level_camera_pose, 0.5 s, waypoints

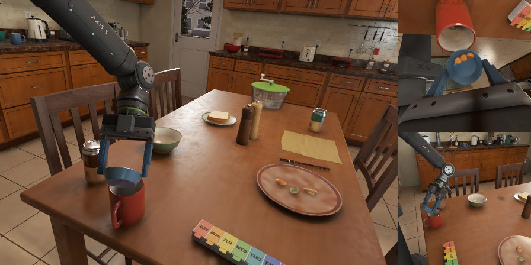R -138 298 423, 1 77 -64, 100 -1 1, 82. Camera 451, 4 41 91, 100 -9 0
R466575356501577436600499501082

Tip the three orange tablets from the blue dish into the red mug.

R465575360501549413600500502070
